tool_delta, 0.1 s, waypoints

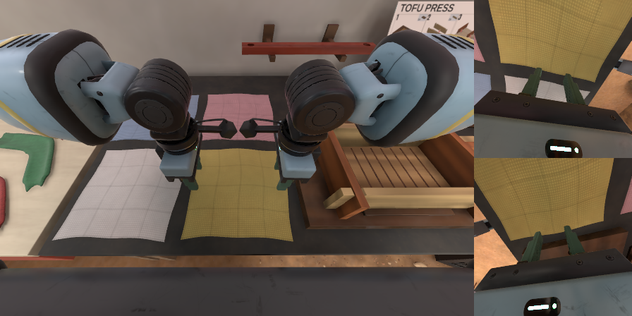R 102 336 185, 0 100 1, 3 -1 100, 44. L -99 337 186, 0 100 -1, -2 -1 -100, 44. Base. Head 0 55. Camera 402, 0 82 57, 100 0 0

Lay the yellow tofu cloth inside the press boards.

R499500527500500497500 L500501528500501497500 B500501500 E497499
